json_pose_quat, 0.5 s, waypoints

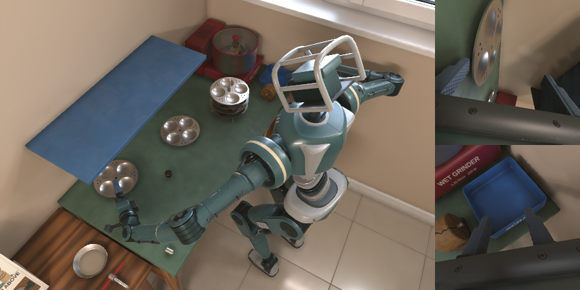R 392 -442 101, 71 -6 -70, -12 -99 -3, 51. L 454 588 71, 94 -31 -16, 15 -5 99, 110. Base. Camera -276 743 1242, 43 -41 -80, -70 -72 0
{"right": {"position": [0.392, -0.442, 0.101], "rotation": [0.009, 0.920, -0.061, 0.388], "gripper": 0.051}, "left": {"position": [0.454, 0.588, 0.071], "rotation": [0.526, 0.617, 0.445, 0.380], "gripper": 0.110}, "base": [0.000, 0.000, 0.000]}

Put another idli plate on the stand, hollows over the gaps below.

{"left": {"position": [0.492, 0.575, 0.065], "rotation": [0.525, 0.617, 0.446, 0.380]}}
